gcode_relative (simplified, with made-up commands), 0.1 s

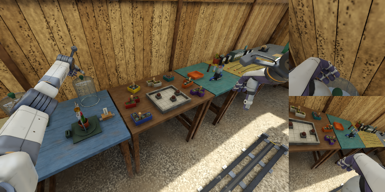R 582 -229 384, 0 0 -100, 100 0 0, 96, tips 15 -12 123, 21 106 124, 4 106 125, -13 107 122, -28 104 102. L 735 702 282, 64 -5 -77, -8 -100 0, 52, tips 15 -13 124, 21 -80 125, 4 -81 126, -13 -81 122, -27 -83 110. Base. Camera 133 25 665, 75 23 -61, 29 -96 0

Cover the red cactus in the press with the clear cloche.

T2 G91 G1 X-0.1 Y-0.4 Z-0.1 A-0.4 B0.0 C0.2 S52.6
